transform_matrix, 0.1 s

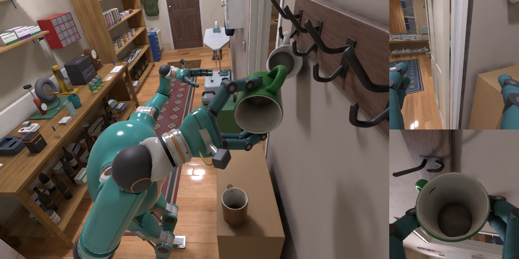R 517 -399 1572, 86 48 14, 18 -4 -98, 69, tips 0 -45 145, 12 41 146, -12 42 146. L 363 296 1319, 91 -41 -7, -42 -91 -3, 126, tips 0 75 145, 12 -74 147, -12 -74 147. Camera 456 -742 1784, -13 79 -60, 99 8 -11
right matrix: 0.469 0.183 0.864 0.517 -0.875 -0.036 0.482 -0.399 0.120 -0.982 0.143 1.572; gripper: 0.069; thumb: 0.000 -0.045 0.145; index: 0.012 0.041 0.146; middle: -0.012 0.042 0.146
left matrix: 0.054 -0.417 0.907 0.363 -0.054 -0.909 -0.414 0.296 0.997 -0.026 -0.072 1.319; gripper: 0.126; thumb: 0.000 0.075 0.145; index: 0.012 -0.074 0.147; middle: -0.012 -0.074 0.147

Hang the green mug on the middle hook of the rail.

right matrix: 0.466 0.195 0.863 0.538 -0.877 -0.032 0.480 -0.400 0.121 -0.980 0.157 1.583; gripper: 0.055; thumb: 0.000 -0.011 0.137; index: 0.012 0.015 0.141; middle: -0.012 0.014 0.141
left matrix: 0.054 -0.417 0.907 0.364 -0.053 -0.908 -0.415 0.296 0.997 -0.026 -0.072 1.319
